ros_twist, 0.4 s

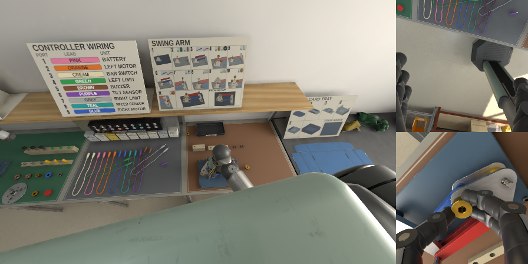R 334 -165 888, 0 0 -100, 72 70 0, 16, tips 0 -17 144, 23 8 146, 0 17 146, -23 78 145. L 361 429 1403, 0 0 -100, 0 -100 0, 126, tips 0 76 145, 23 -74 147, 0 -74 147, -23 -74 147. Base. Head -13 56. Camera 122 -15 1638, 54 -13 -83, -22 -97 0

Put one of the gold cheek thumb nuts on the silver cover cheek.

right_twist: {linear: {x: -0.015, y: -0.001, z: 0.000}, angular: {x: 0.00, y: 0.00, z: -2.14}}
right_gripper: {position: 0.001}
right_thumb: {thumb_x: 0.000, thumb_y: 0.000, thumb_z: 0.000}
right_index: {index_x: 0.000, index_y: 0.000, index_z: 0.000}
right_middle: {middle_x: 0.000, middle_y: 0.000, middle_z: 0.000}
right_ring: {ring_x: 0.000, ring_y: 0.000, ring_z: 0.000}
left_twist: {linear: {x: 0.000, y: -0.001, z: 0.000}, angular: {x: 0.00, y: 0.00, z: 0.00}}
left_gripper: {position: 0.126}
left_thumb: {thumb_x: 0.000, thumb_y: 0.000, thumb_z: 0.000}
left_index: {index_x: 0.000, index_y: 0.000, index_z: 0.000}
left_middle: {middle_x: 0.000, middle_y: 0.000, middle_z: 0.000}
left_ring: {ring_x: 0.000, ring_y: 0.000, ring_z: 0.000}
cmd_vel: {linear: {x: 0.000, y: 0.000}, angular: {z: 0.000}}
head: {pan: 0.00, tilt: 0.00}
